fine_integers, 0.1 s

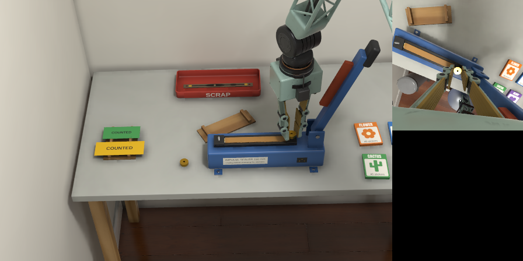R 367 -560 119, 0 0 -100, -96 -29 0, 25. Base. Camera 553 740 1486, 5 -69 -72, -100 -1 -5
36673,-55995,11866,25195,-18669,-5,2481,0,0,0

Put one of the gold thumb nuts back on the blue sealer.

36668,-55992,11664,25192,-18667,8,1922,-19,-5,0
